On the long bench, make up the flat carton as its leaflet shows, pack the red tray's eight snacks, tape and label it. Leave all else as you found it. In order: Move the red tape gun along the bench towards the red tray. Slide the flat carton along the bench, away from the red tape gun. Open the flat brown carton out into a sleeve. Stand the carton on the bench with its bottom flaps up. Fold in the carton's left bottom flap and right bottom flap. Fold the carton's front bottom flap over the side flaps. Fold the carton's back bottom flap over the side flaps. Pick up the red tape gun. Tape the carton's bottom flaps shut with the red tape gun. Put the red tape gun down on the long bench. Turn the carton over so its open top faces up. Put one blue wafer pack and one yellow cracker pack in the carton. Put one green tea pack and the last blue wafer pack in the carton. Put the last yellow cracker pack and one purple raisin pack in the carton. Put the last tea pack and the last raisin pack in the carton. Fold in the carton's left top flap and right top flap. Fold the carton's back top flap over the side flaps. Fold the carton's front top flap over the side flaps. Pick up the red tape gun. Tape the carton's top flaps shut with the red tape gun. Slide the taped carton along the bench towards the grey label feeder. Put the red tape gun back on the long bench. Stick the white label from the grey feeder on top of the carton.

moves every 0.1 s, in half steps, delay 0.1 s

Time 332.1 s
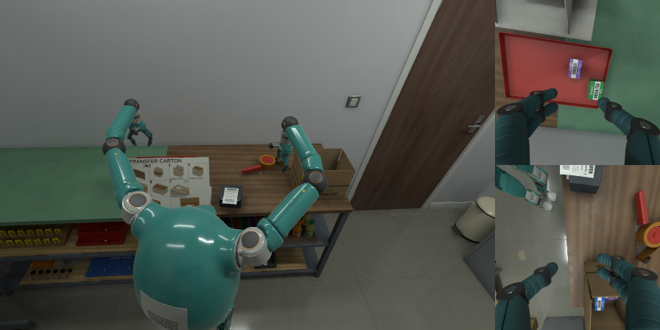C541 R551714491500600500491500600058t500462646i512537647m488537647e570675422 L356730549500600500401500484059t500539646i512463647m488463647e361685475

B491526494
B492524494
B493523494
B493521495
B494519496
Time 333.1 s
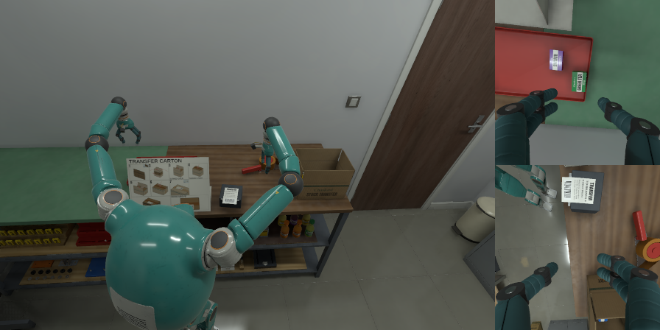C541 R531714489500600500494500600058t500462646i512537647m488537647e547675418 L339730553500600500401500488059t500539646i512463647m488463647e340685480

B498506498
B499504499
hold
hold
hold
L502522502t500501500i500498500m500498500
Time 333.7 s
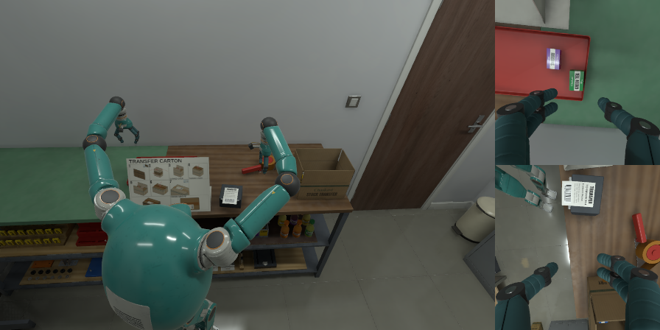C541 R529714489500600500495500600058t500462646i512537647m488537647e544675418 L337730554500600500401500488059t500539646i512463647m488463647e337685480

L501546506502500500500
L500564510i500499500
L499570512502502500500
L501572513502502500500
L500568510
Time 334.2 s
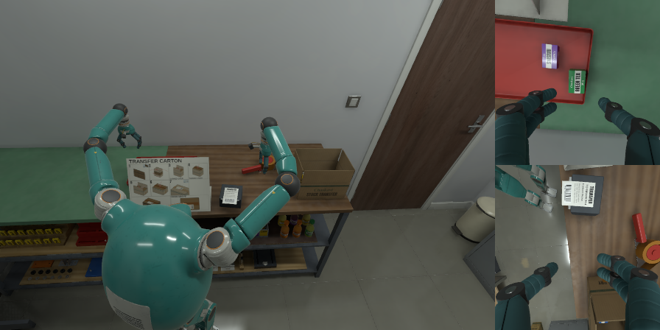C541 R529714489500600500495500600058t500462646i512537647m488537647e544675418 L337742556500600501401500489062t500540646i512461647m488461647e336690481

L500562508502502500500
L500554508504502501500
L500544508
L501534506
L502520502
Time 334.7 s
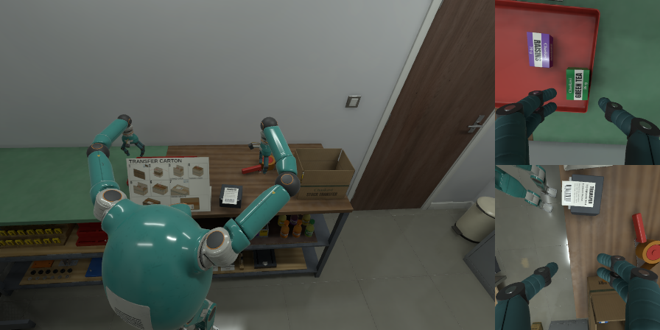C541 R529714488500600500495500600058t500462646i512537647m488537647e544675418 L337759559499600503400499490062t500540646i512461647m488461647e336698482

hold
hold
hold
L498518500502498500500
L498536500e493508494
L498548500502498500500e495512497
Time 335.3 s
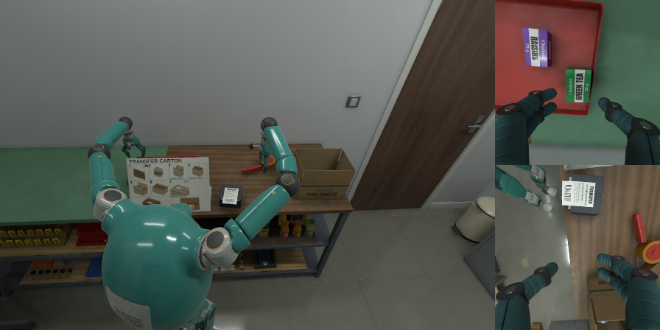C541 R529714488500600500495500600058t500462646i512537647m488537647e544675418 L337763559499600504401499490062t500540646i512461647m488461647e336700482

L498552500e498518498
L500550498
L500540500
L500532500
L500524500
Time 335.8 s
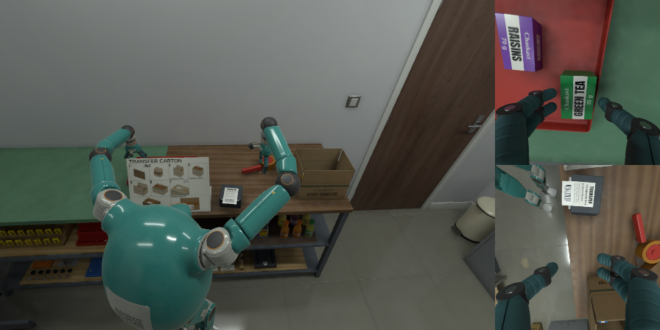C541 R529714488500600500495500600058t500462646i512537647m488537647e544675418 L337775559499600505401499489062t500540646i512461647m488461647e336705482

hold
hold
L500500500
hold
Lt500496500i500504500m500504500
Lt500495500i500505500m500505500
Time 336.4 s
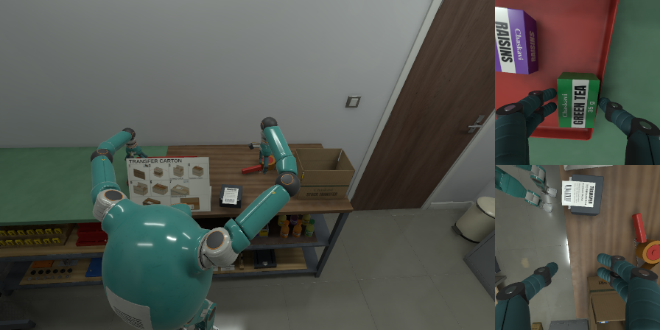C541 R529714488500600500495500600058t500462646i512537647m488537647e544675418 L337779559499600505401499489061t500540646i512461647m488461647e337706483

Lt500495500i500505500m500505500
Lt500495500i500505500m500505500
Lt500495500i500505500m500505500
Lt500494500i500505500m500505500
Lt500497499i500502500m500501500
Lt500493498i500504499m500504499
